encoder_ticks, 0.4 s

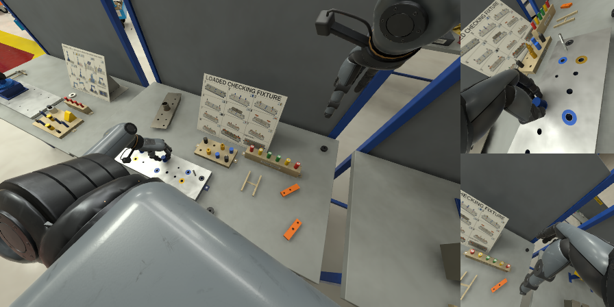R joints 92 50 -57 104 -110 95 -110, 505 12 487, 0 0 -100, 100 0 0, 96, tips 17 -13 122, 29 106 123, 6 107 125, -18 107 121. L joints -36 43 24 98 87 -60 -66, 281 542 52, 0 0 -100, -85 52 0, 18, tips 16 -29 123, 25 -65 125, 6 -63 125, -13 -42 57. Torso joints 837. Base. Camera 109 39 729, 46 31 -83, 56 -83 0
3099,2613,1399,3230,795,3131,801,96,17,-13,122,29,106,123,6,107,125,-18,107,121,1634,2537,2322,3165,3034,1365,1292,18,16,-29,123,25,-65,125,6,-63,125,-13,-42,57,837,0,0,2048

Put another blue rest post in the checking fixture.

3099,2613,1399,3231,795,3131,801,96,17,-13,122,29,106,124,6,107,125,-18,107,121,1614,2546,2343,3210,3034,1355,1328,32,16,-23,123,26,-71,125,6,-72,125,-13,-41,63,837,0,0,2048
